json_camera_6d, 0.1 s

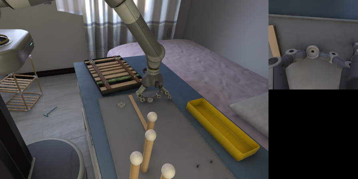R 90 55 925, -2 81 58, 94 -18 28, 30, tips 0 -29 158, 30 111 168, 0 24 159, -30 111 167. Base. Camera 1366, 7 -82 -57
{"arm": {"position": [0.090, 0.055, 0.925], "rotation": [-0.331, -0.558, 0.761, 0.943, -0.175, 0.282], "gripper": 0.030, "thumb": [0.000, -0.029, 0.158], "index": [0.030, 0.111, 0.168], "middle": [0.000, 0.024, 0.159], "ring": [-0.030, 0.111, 0.167]}, "base": [0.000, 0.000, 0.000]}

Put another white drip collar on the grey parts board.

{"arm": {"position": [0.090, 0.054, 0.925], "rotation": [-0.332, -0.558, 0.761, 0.943, -0.177, 0.281], "gripper": 0.015, "thumb": [0.000, -0.027, 0.157], "index": [0.030, 0.111, 0.167], "middle": [0.000, 0.021, 0.159], "ring": [-0.030, 0.112, 0.167]}, "base": [0.000, 0.000, 0.000]}
